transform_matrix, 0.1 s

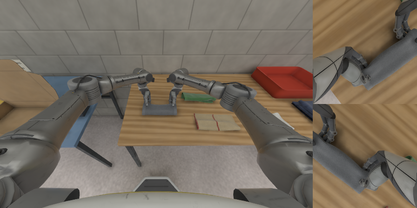R 652 -121 41, -75 7 -66, 66 12 -74, 25, tips 15 30 134, 26 72 136, 6 72 135, -11 69 131. L 655 66 41, -75 -6 -66, -66 13 74, 25, tips 15 -30 134, 25 -72 136, 6 -72 135, -11 -69 131. Base. Head 0 49. Camera 136 0 643, 66 0 -75, 0 -100 0
right matrix: -0.028 0.663 -0.748 0.652 0.990 0.120 0.070 -0.121 0.136 -0.739 -0.660 0.041; gripper: 0.025; thumb: 0.015 0.030 0.134; index: 0.026 0.072 0.136; middle: 0.006 0.072 0.135; ring: -0.011 0.069 0.131
left matrix: -0.039 -0.662 -0.749 0.655 -0.989 0.131 -0.064 0.066 0.141 0.738 -0.660 0.041; gripper: 0.025; thumb: 0.015 -0.030 0.134; index: 0.025 -0.072 0.136; middle: 0.006 -0.072 0.135; ring: -0.011 -0.069 0.131
base: 0.000 0.000 0.000
head: 0.001 0.848

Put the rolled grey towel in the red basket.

right matrix: -0.030 0.675 -0.737 0.649 0.990 0.120 0.070 -0.121 0.136 -0.728 -0.672 0.044; gripper: 0.028; thumb: 0.015 0.029 0.134; index: 0.025 0.073 0.135; middle: 0.006 0.072 0.136; ring: -0.011 0.073 0.131
left matrix: -0.033 -0.675 -0.737 0.653 -0.990 0.125 -0.070 0.067 0.140 0.727 -0.672 0.042; gripper: 0.027; thumb: 0.015 -0.029 0.134; index: 0.025 -0.072 0.135; ring: -0.011 -0.073 0.131
